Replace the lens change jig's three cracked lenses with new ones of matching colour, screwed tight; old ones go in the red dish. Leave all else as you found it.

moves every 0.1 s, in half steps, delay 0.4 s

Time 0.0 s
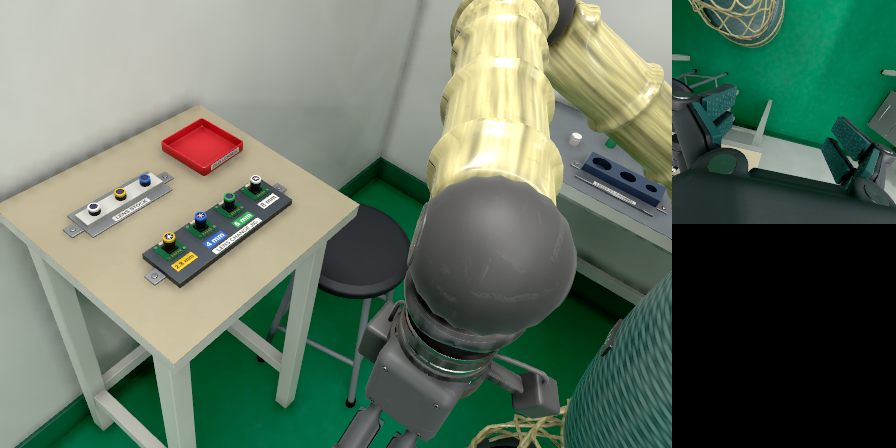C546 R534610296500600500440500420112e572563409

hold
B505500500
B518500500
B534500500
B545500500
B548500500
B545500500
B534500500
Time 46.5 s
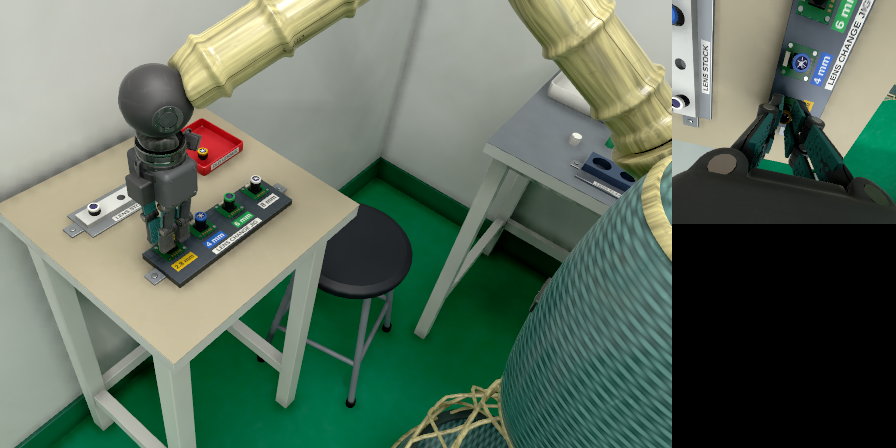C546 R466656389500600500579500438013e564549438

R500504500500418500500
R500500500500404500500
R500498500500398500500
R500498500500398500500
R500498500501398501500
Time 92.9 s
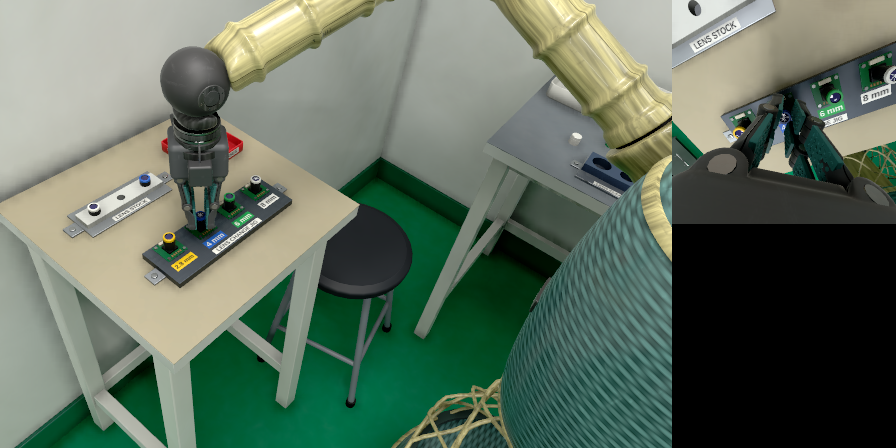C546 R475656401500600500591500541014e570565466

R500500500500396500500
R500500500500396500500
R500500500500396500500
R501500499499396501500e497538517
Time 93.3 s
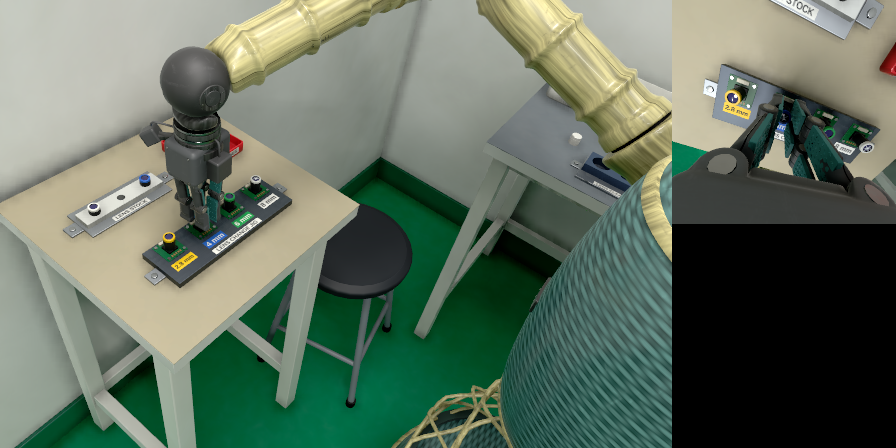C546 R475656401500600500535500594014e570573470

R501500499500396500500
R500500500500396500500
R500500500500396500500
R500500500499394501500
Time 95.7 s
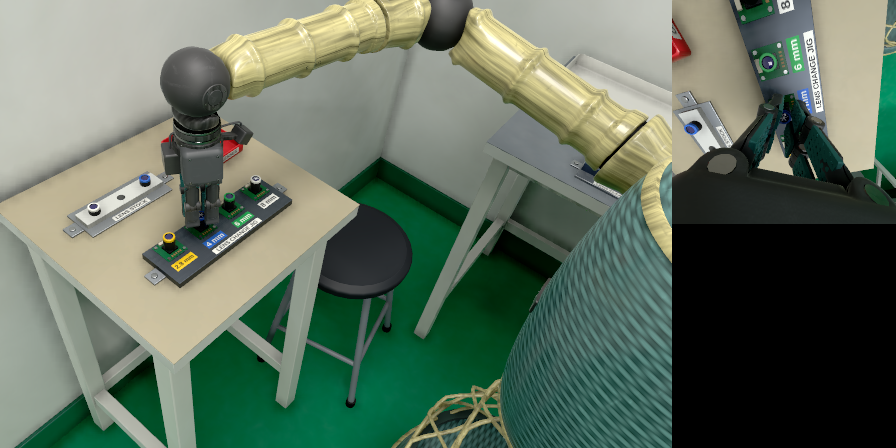C546 R475656401500600500536500407014e567600478

R500498500499604499500e501488499
R500498500499604499500
R500500500500604500500
R500500500500604500500
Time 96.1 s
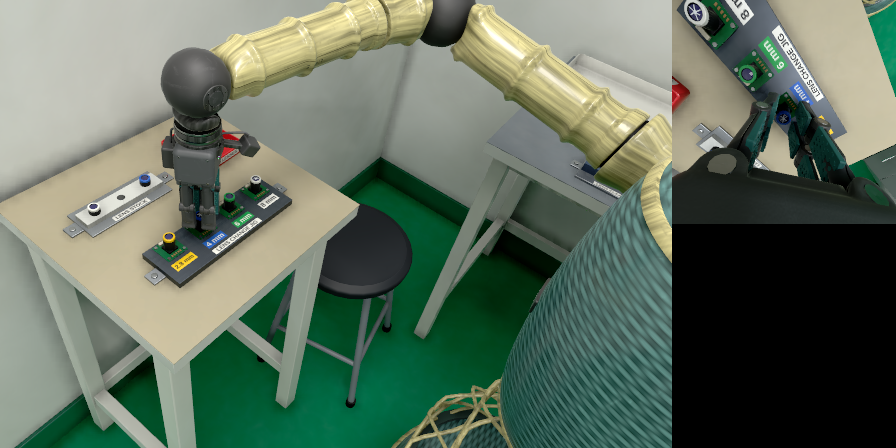C546 R475656401500600500470500405025e567596478

R501498499500604500500
R500500500500604500500e501482496
R499500499500604500500
R500500500500604500500
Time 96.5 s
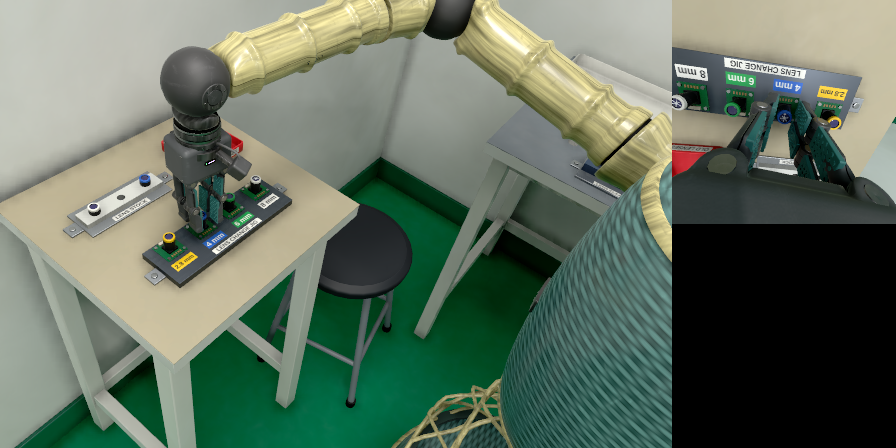C546 R475656401500600500416500445025e568593477

R500498500500606500500
R500498500500604500500
R500500500500604500500
R500500500500604500500
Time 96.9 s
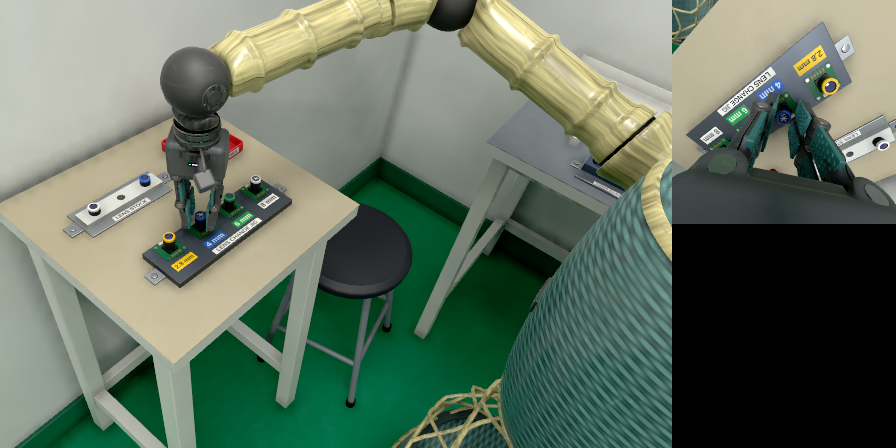C546 R475656401500600500402500521025e568588476

R500498500500604500500e504476493
R501498499500604500500
R500500500500604500500
R500498500500604500500
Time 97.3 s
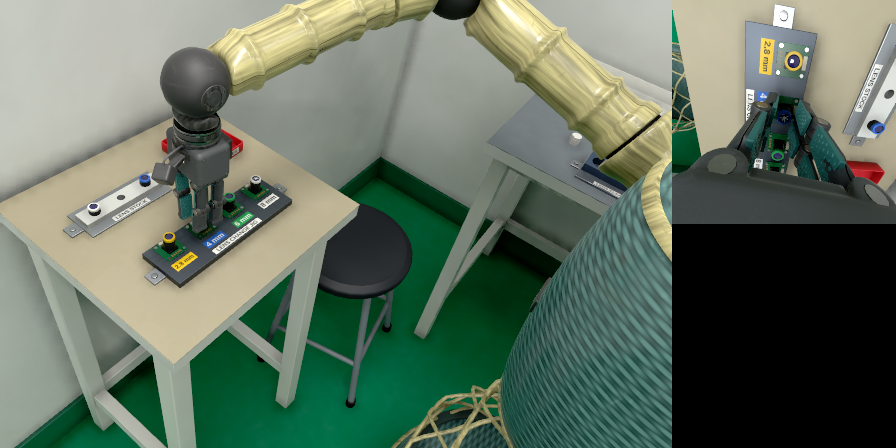C546 R475656401500600500446500584025e569581474

R501500499500604500500
R501500499500604500500
R500500500500604500500
R500498500500604500500
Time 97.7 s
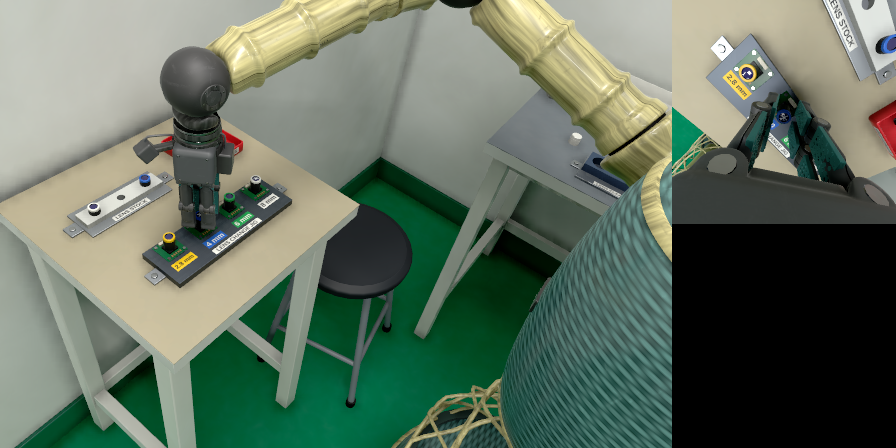C546 R475656401500600500521500598025e570575471

R500498500500604500500
R500500500500602500500e503468480
R500500500500590500500
R500500500500566500485
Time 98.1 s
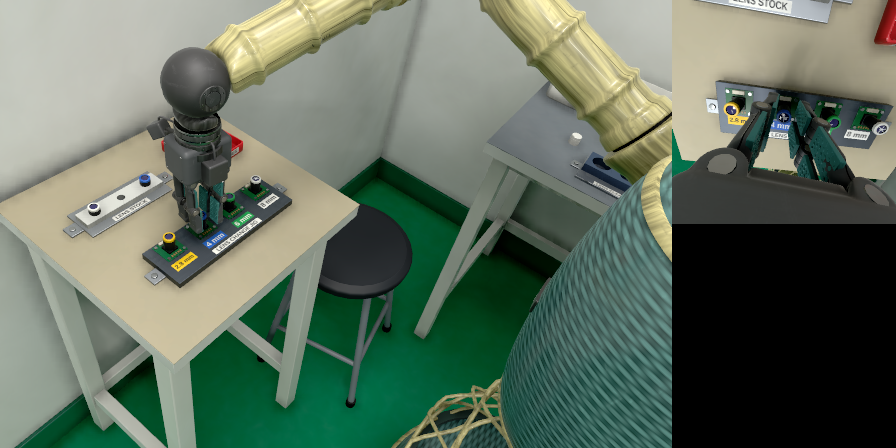C546 R475656401500600500584500554025e570567467

R500498500500512500500
R500498500500458500500
R500500500500420500500
R501500499500402500500
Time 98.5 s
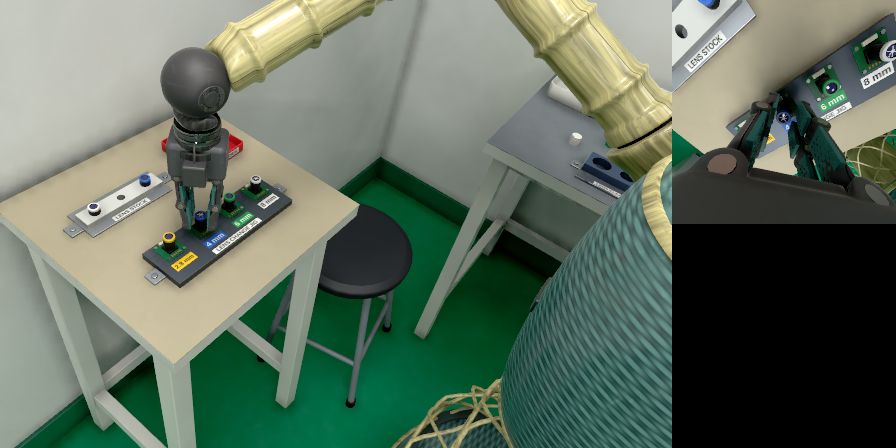C546 R475656401500600500600500492024e571561463

R501500499500396500495
R501500499500394500500
R501500499499394501500
R501500499497398500500
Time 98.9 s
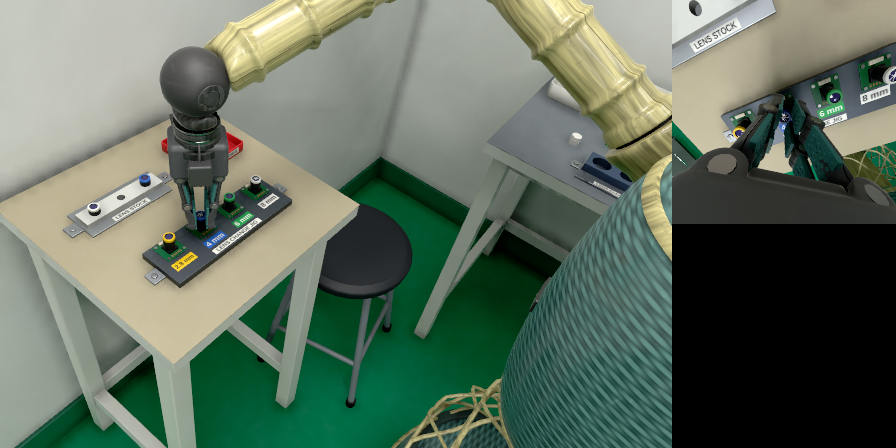C546 R475656401500600500591500541014e570566466

R500500500499398499500
R501500499500394500500
R501500499500394500500
R501500499500396500500
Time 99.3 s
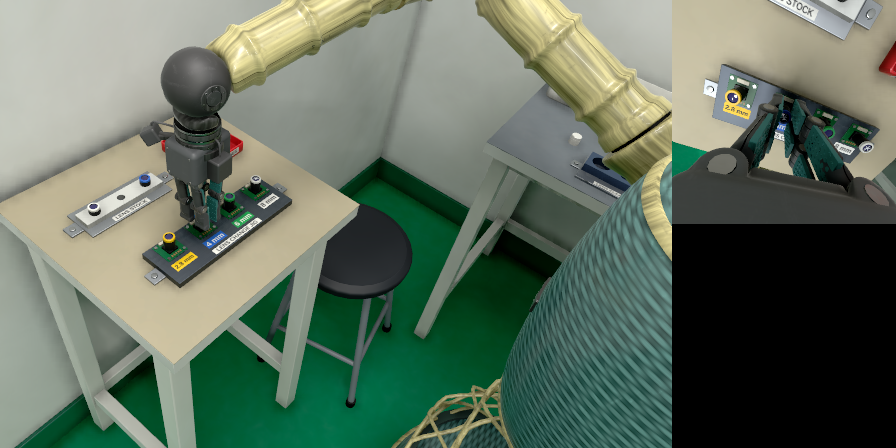C546 R475656401500600500527500596014e570574471

R501500499500396500500
R500500500500396500500e497538514
R500500500499396499500
R500500500500396500500
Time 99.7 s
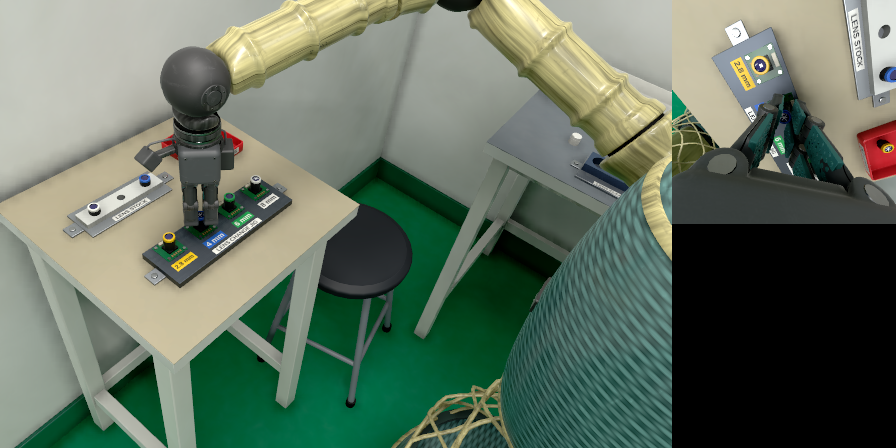C546 R475656401500600500459500591014e569580474

R501500499500396500500
R501500499500394500500
R501500499500396500500
R501500499500396500500
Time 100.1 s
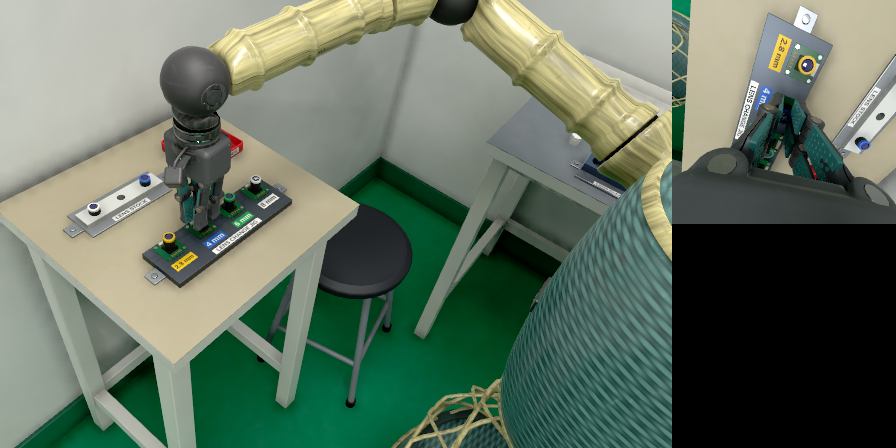C546 R475656401500600500406500535014e568587476

R501500499500396500500
R501500499500394500500
R501500499500396500500e497528506
R501500499500396500500
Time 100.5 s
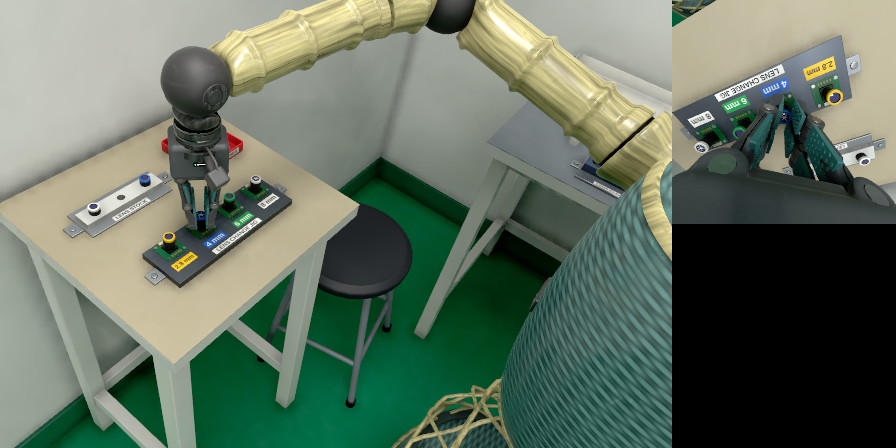C546 R475656401500600500413500450014e568592477

R500498500500394500500
R500496500500398500500
R501496499500412500500
R500496500500428500500
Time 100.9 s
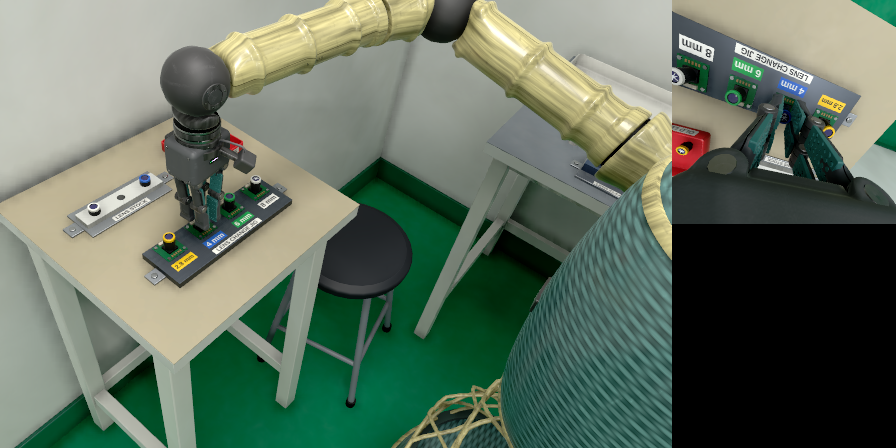C546 R475656401500600500465500406014e567597478

R500498500500458500500
hold
hold
hold
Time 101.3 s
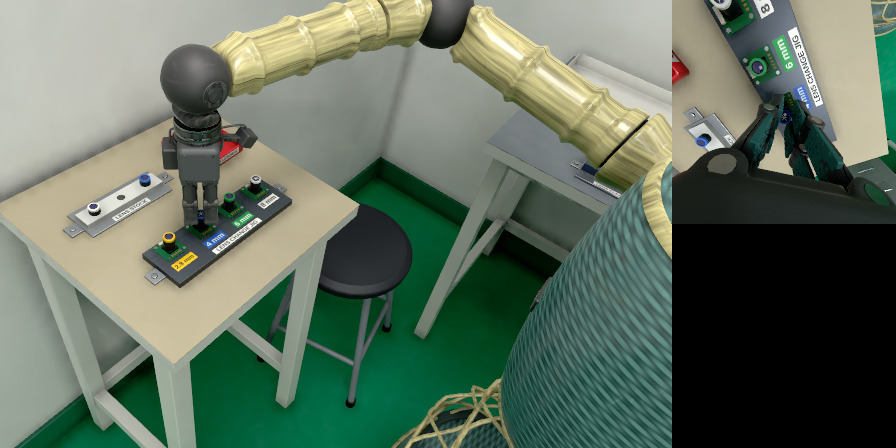C546 R475655401500600500530500405014e567599478

R499486501500508500500
R497472509500518500500
R492468531500530500500
R482472558500538500500e519488515
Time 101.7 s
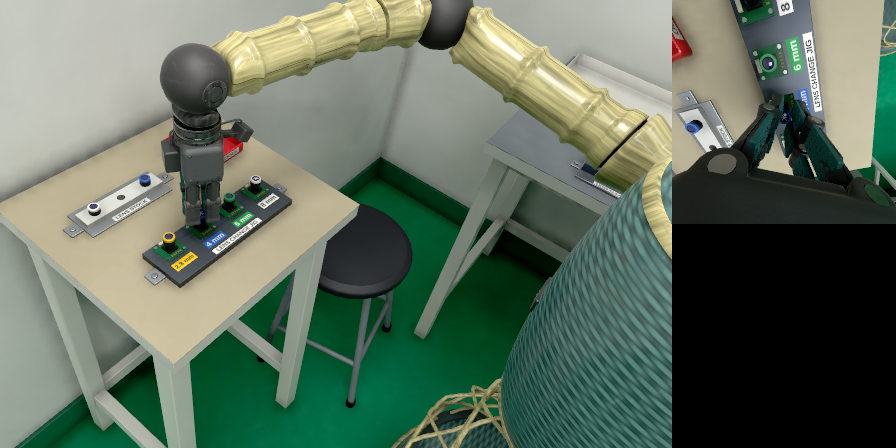C546 R475655401500600500536500407014e567599478

R474482584500542500500e520496520
R469492598500544500500e520502522
R469496604501544501500
R470500605501544501500
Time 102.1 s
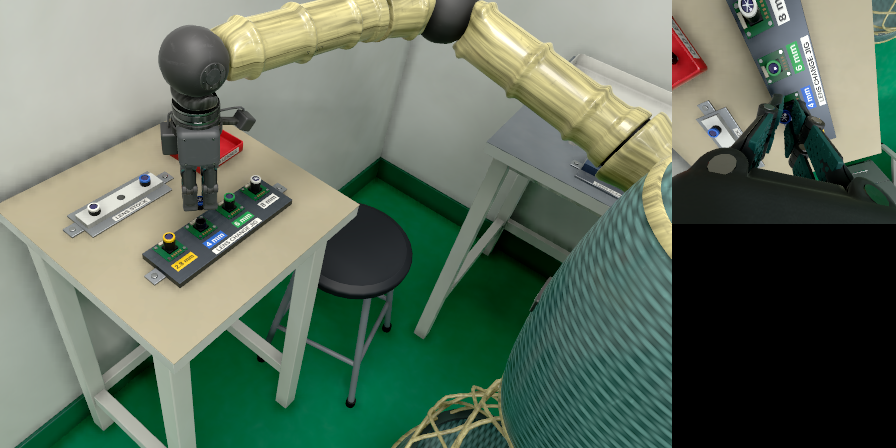C546 R473649408500600500516500401014e569596480

R469502604501544501500
R469504604503544500500
R473510594503544500500
R477518578501542501500
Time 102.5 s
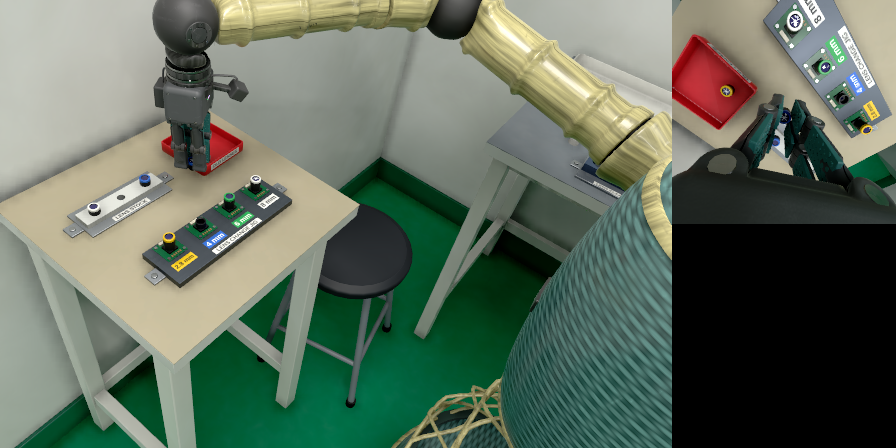C546 R467648430500600499483499401014e574596485

R485526550501532501500
R492526523500522500500
R497514503500510500500
hold
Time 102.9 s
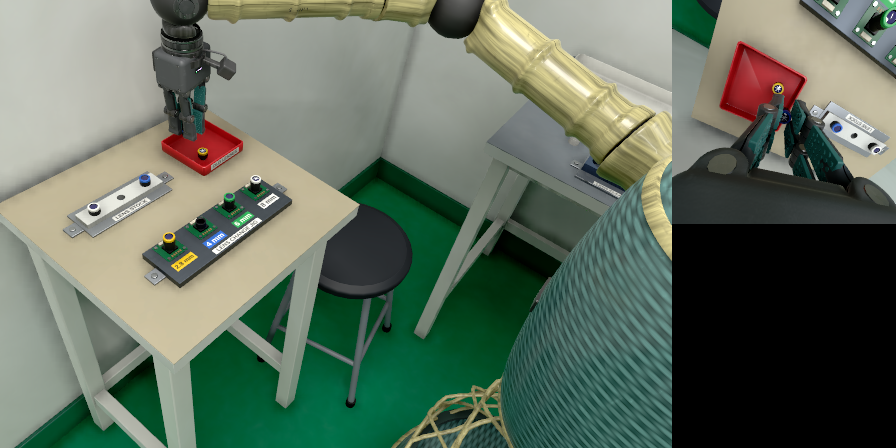C546 R461650450500600500452500412014e575597486

R500498500
hold
R500502500
R501510499
